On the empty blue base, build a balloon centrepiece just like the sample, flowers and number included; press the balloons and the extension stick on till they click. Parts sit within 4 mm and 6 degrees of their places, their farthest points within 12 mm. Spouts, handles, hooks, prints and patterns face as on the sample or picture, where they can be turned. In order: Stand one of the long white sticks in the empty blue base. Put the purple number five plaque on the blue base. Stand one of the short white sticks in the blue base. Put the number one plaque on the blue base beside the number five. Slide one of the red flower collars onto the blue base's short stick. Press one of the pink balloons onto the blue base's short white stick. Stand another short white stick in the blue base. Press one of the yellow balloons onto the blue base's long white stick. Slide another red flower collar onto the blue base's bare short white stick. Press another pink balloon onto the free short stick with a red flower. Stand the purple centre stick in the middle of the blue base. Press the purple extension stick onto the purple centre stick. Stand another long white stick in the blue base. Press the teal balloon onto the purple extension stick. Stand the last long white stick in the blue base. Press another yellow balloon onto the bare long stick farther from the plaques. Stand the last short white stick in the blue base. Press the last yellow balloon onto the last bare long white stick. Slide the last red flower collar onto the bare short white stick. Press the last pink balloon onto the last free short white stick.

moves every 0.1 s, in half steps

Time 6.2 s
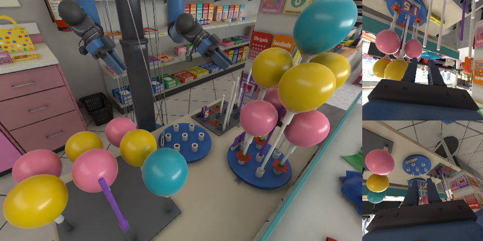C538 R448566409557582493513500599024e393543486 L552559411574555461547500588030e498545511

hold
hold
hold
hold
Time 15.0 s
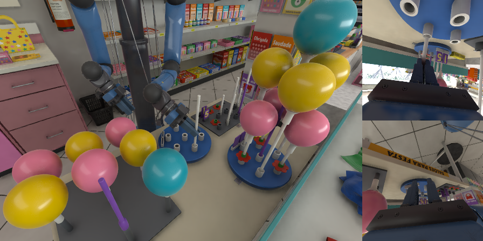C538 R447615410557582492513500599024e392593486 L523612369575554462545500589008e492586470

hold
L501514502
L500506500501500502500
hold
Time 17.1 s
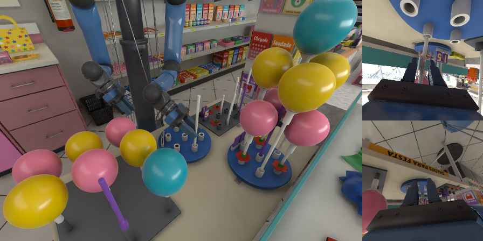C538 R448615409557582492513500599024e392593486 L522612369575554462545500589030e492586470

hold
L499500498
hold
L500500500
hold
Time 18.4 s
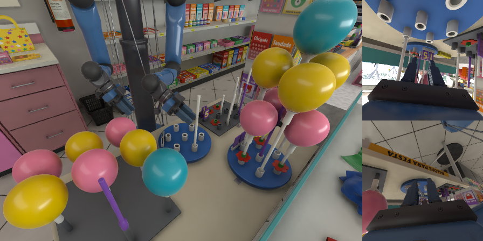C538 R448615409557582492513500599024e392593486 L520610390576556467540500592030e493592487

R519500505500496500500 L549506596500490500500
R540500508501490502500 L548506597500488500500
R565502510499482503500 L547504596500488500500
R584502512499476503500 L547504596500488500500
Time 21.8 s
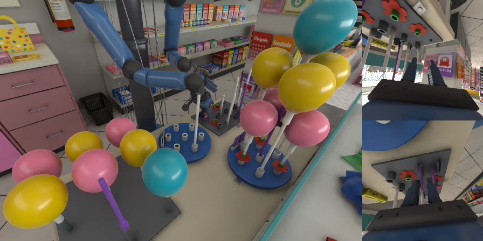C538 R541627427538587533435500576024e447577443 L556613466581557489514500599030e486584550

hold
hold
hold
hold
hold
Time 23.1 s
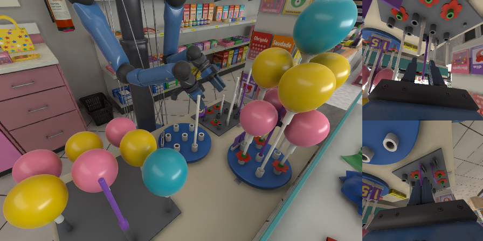C538 R531616421545588518463500593006e437583447 L560600442565565462551500586030e486591532

R465494477499536503500 L514468442503536505500
R465492477499536503500 L516474453503536505500
R465492477499534503500 L518484468502536503500
R465494477499534503500 L520490483501536502500
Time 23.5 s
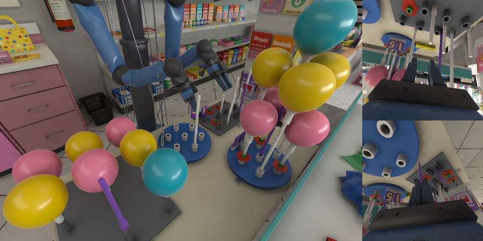C538 R524614416546588506487500599006e431587449 L564596433552568448570500571030e490594519

R464492475499536503500 L521498496500536500500
R464492475499536503500 L522504505500536500500
R462492476501536502500 L520508514499536498500
R462492476501536502500 L514512519499536498500
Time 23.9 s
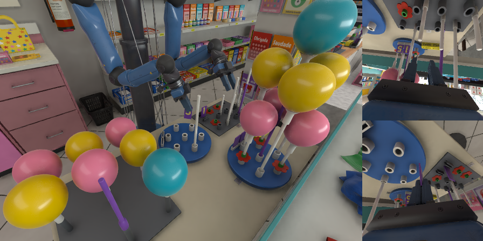C538 R515612410545589492518500598006e425589452 L569597435534568435589500546030e491595513

R463492473499536503500 L508512525496536498500
R464492472499536503500 L503514531495536499500
R464492472501534502500 L497518534495534499500
R464494472501534502500 L492522537495534499500
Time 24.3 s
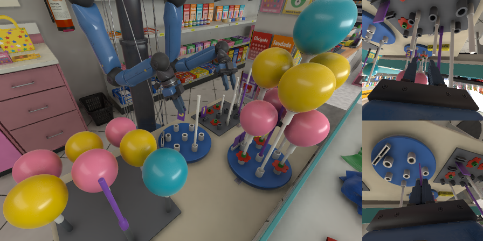C538 R507610404540590481544500590006e422591453 L569600442515564425598500520030e491595511

R466494471502536503500 L486528534492534498500
R465492470502536503500 L482534528490534499500
R465492470499536503500 L479540515488532500500
R467494469499536503500 L477542505488526500500
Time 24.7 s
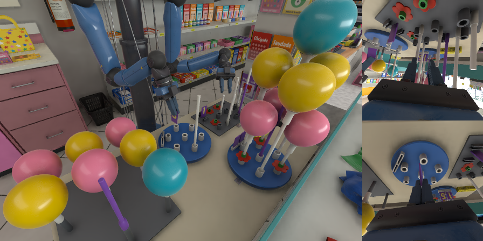C538 R499609397531591471568500574006e421591453 L565608447496558418600500495030e491595509

R469496468501536502500 L479538496493520500500
R469498468503536501500 L482530494496514500500
R473502467501536502500 L491516496497508502500
R476508468501536502500 L497506499
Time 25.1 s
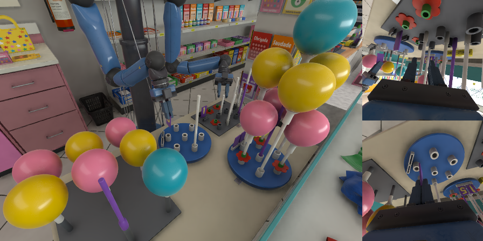C538 R493609390521591465586500552006e421591451 L562614446488554417599500486030e491595509

R476512468501536502500
R479514469503536501500
R481516469503536501500
R483518468501534502500
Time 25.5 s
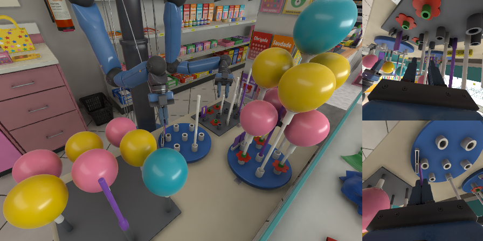C538 R488613382510592463597500526006e423590449 L562614446488554417599501486030e491595509

R485518472501530502500
R488518477502528499500
R491514482502522499500
R494510487500514500500
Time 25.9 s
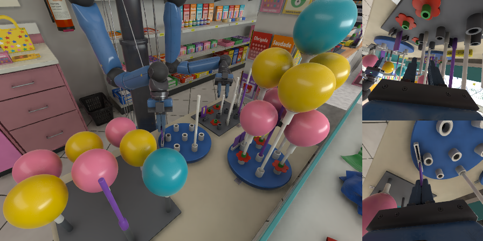C538 R486616377503593463600500507006e425588446 L562614446488554417599501486030e491595509

R496506493500506500500
hold
hold
R501498502
hold
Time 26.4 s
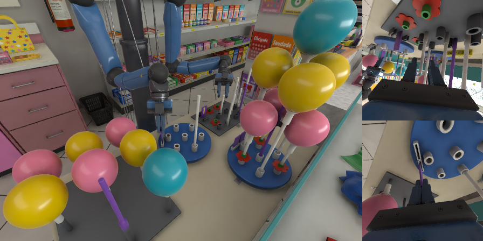C538 R486617377502593463600500505006e425588446 L562614446488554417599501486030e491595509

hold
hold
R500498500
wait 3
R500502500
R500506500
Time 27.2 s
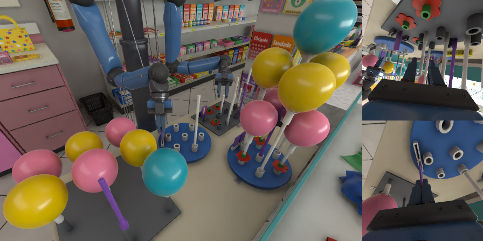C538 R486617377502593463600500506006e425588446 L562614446488554417599501486030e491595509

R499510498
R499508498
R502504499
R503502498
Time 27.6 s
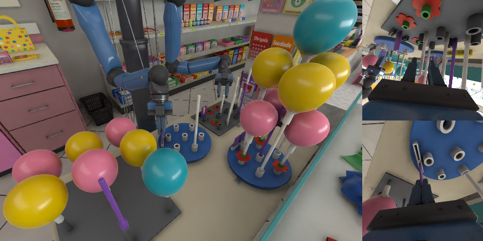C538 R486619377502593463600500506006e425588446 L562614446488554417599501486030e491595509

R503502498
R501502497
R498504497497500499500
R497504499491500501500
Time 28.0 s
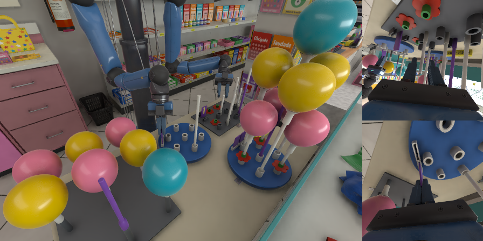C538 R486619376502592461600500506006e425588446 L562614446488554417599501486030e491595509

R498504504486500499500
R499506505486500499500
R500506504488500500500
R500506504490500499500
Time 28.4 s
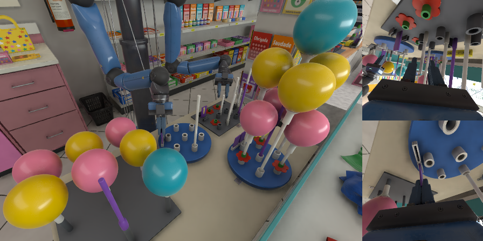C538 R486620377503588452600500506006e422590450 L562614446488554417599501486030e491595509

R500508504492500498500
R499510503
R500510500
R500508500
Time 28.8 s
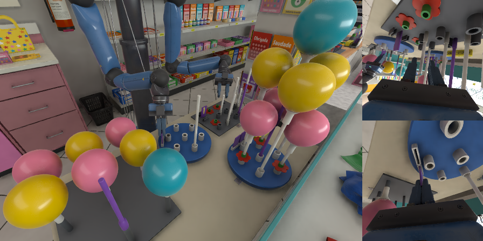C538 R486622378503587450600500506006e421591452 L562614446488554417599501486030e491595509

hold
hold
hold
R498500501500500500518 L497508488
L497516476
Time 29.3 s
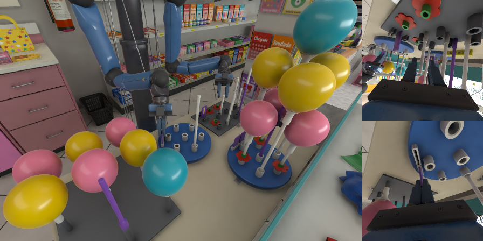C538 R486623378503587450600500506006e420591452 L562615445488554417599501486030e491595509

R500500500 L495520468
L495520468
L495518473
L497514480
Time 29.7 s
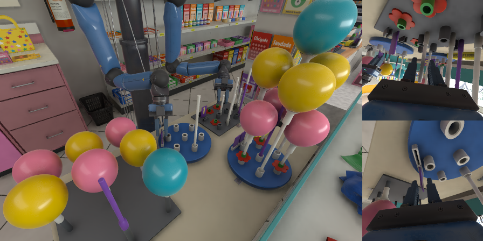C538 R486623378503587450600500506024e420591452 L561619438488555417599501486030e492595510

L498506489
hold
hold
hold
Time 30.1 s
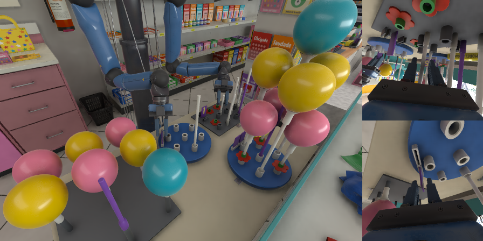C538 R486623378503587450600500506024e420591452 L561620437488554417599501486030e492595510

hold
L500500500499500498470
hold
hold
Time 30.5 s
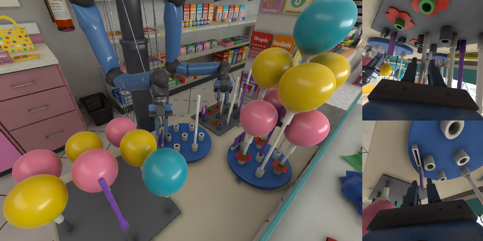C538 R486623378503587450600500506024e420591452 L561620437489554417599500486030e491595510

hold
hold
hold
hold
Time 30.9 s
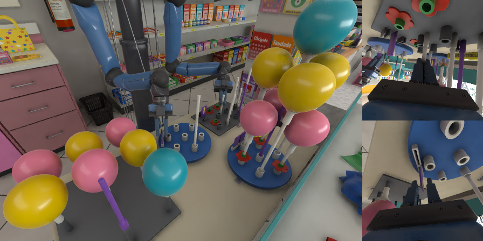C538 R486623378503587450600500506024e420591452 L561620437489554417599500486008e491595510

hold
hold
hold
hold
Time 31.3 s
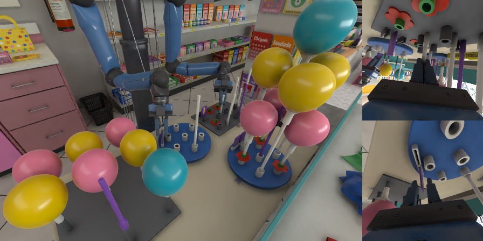C538 R486623378503587450600500506024e420591452 L561620437489554417599500486008e491595510

R499484503 L500482500
R500466507 L500462500
R498456513498498501500 L497452495
R498454520498492501500 L490450483
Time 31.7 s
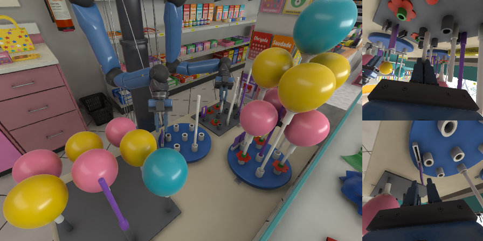C538 R486617379503586450600500506024e421591452 L560613436489554417599500486008e492595510

R496472535498482501500 L473460456500500500500
R491492547497472499500 L457476430
R488506554497468499500 L447486417
R489508556497466499500 L442490413500498500500
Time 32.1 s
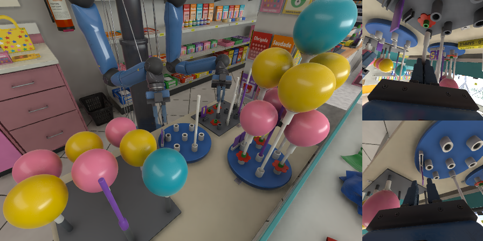C538 R484613389513585449597500525024e413593458 L552607422489555417599500486008e493595511

R492506556497464499500 L444494412
R492504556497466499500 L444496412
R492504556497466499500 L446496411
R491504559498466497500 L445498414
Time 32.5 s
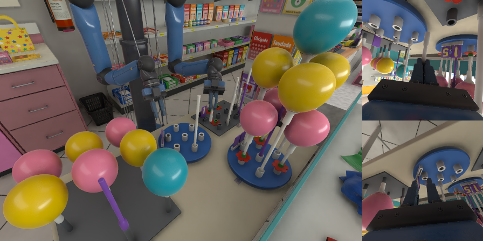C538 R482614402527584453586501550024e402595465 L540606402489555417599500487008e496595510

R490502557498466497500 L449502421
R490502557496466498500 L457506433
R491502555497468499500 L469508449
R493502546499472498500 L478506464500498500500
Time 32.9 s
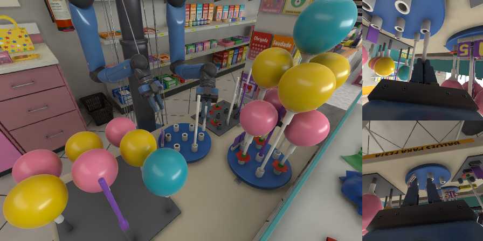C538 R480615413538583459573500569024e390594471 L531607388489555417599500487008e500595504

R496500535499478498500 L489504481
R495500526499486498500
R498500515500492500500
hold
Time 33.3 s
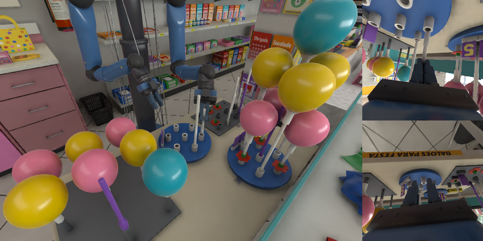C538 R479615421545582464561501579024e384594474 L529607385490555417599500488008e501595503

hold
hold
hold
hold
R499502498
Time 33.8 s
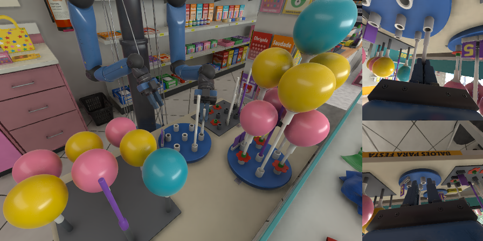C538 R479615420545582464561500579024e385594474 L529607385490555417599500488008e501595503

hold
hold
hold
L500502500498500501500
L499504498
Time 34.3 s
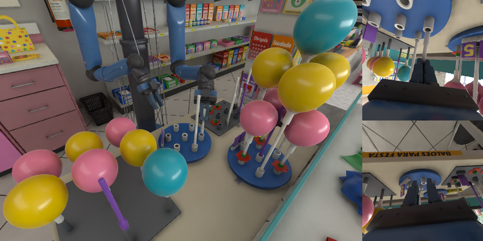C538 R479615420545582464561500579024e384594474 L529608385490554417599500488008e500595503

L497506499
L500506500
L500510500
L500516500
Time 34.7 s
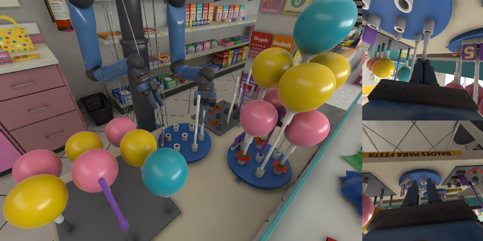C538 R479615420545582464561500579024e384594474 L529610384490554417599500488008e500595503

L500524500
L501532502
R500500500 L500540500
L500542500504500500500
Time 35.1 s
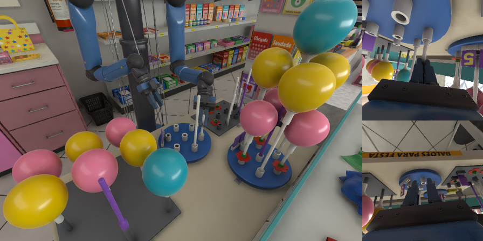C538 R479615421545582464561501579024e384594474 L529616385490554416599500488008e500595504

L500532500
L500520500
L500514500503500501500
L500506500
